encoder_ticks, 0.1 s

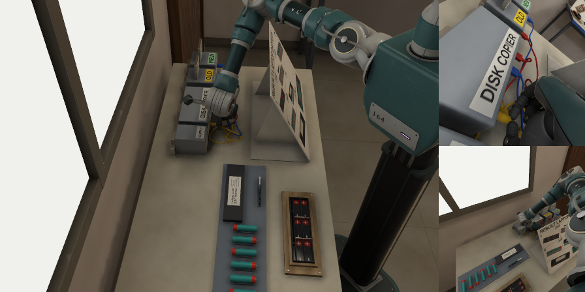R joints 34 90 -79 111 -121 84 -12, 228 -498 31, 1 0 -100, -70 -72 0, 0, tips 16 37 106, 19 53 109, 7 45 63, -10 43 57, -22 42 51. Torso joints 740. Base. Camera 826 385 1012, -39 -58 -71, -83 55 1
2432,3069,1145,3309,673,3003,1908,0,16,37,106,19,53,109,7,45,63,-10,43,57,-22,42,51,740,0,0,2048

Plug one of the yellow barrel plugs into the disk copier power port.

2435,3068,1148,3304,674,3004,1905,0,18,45,102,20,46,105,7,45,64,-11,43,57,-21,42,51,740,0,0,2048
